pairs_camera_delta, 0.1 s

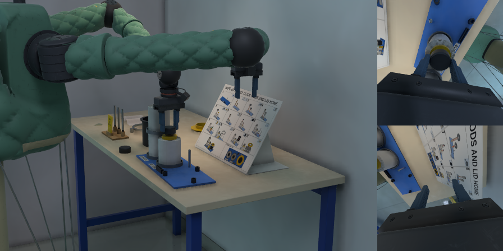R 215 -116 2182, 0 97 24, 94 -8 34, 58. L -73 8 2204, 0 97 25, -83 14 -55, 49. Base. Camera 697, 0 -97 -24

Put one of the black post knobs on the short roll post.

R: position x=+0 y=+0 z=+0 | L: position x=+0 y=+2 z=-1 rotation rx=-0.1 ry=+27.7 rz=+7.0 grip=-9 | base forward=+0 left=+0 turn_left=+0.0
